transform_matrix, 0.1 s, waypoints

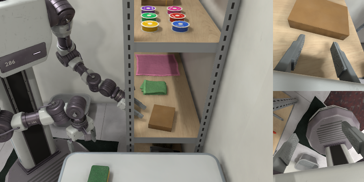R 309 70 29, 0 0 -100, 0 -100 0, 104. L 359 421 29, 73 39 -55, 47 -88 0, 60. Camera 963 -310 872, -53 60 -60, 74 67 1
right matrix: 1.000 0.000 -0.002 0.309 0.000 -1.000 -0.002 0.070 -0.002 0.002 -1.000 0.029; gripper: 0.104
left matrix: 0.489 0.470 0.735 0.359 0.256 -0.883 0.394 0.421 0.834 -0.004 -0.552 0.029; gripper: 0.060

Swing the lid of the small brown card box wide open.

right matrix: 1.000 -0.001 -0.001 0.308 -0.001 -1.000 -0.001 0.069 -0.001 0.001 -1.000 0.029
left matrix: 0.486 0.470 0.737 0.383 0.255 -0.883 0.395 0.434 0.836 -0.005 -0.549 0.018
